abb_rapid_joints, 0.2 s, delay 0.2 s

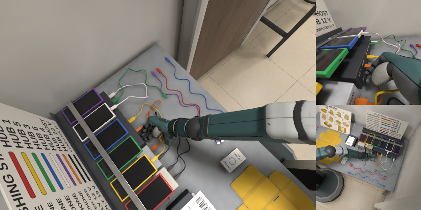R joints -40 88 57 -17 68, 619 512 39, 2 74 -67, 98 -15 -14, 0, tips 13 39 124, 16 57 127, 6 45 63. Torso joints 815. Base. Camera 495 503 719, 27 -16 -95, -64 -77 -5
MoveAbsJ [-39.8,87.8,57.5,-17.1,68.3], vmax, fine, tool0;
g_MoveTo 0.0;
Set_thumb [13.2,38.6,123.7];
Set_index [15.7,57.2,126.7];
Set_middle [6.3,45.4,62.9];
Set_torso [814.5];
Set_base [0.0,0.0,0.0];

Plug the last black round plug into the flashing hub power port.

MoveAbsJ [-40.7,89.2,54.4,-15.5,68.4], vmax, fine, tool0;
Set_thumb [22.4,67.6,110.7];
Set_index [22.9,23.5,109.6];
Set_middle [6.3,45.4,62.7];
Set_base [-0.3,0.0,0.0];
